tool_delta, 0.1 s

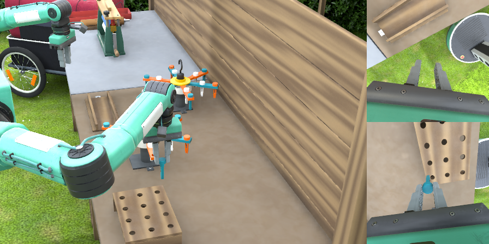R -57 826 1255, 2 100 0, -97 2 -26, 21. L -455 782 1867, 1 100 0, -37 0 -93, 28. Base. Camera 1038, 0 49 87, 100 -1 0

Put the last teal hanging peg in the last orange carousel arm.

R433496501500499501479 L500500500500500500500 B500500500
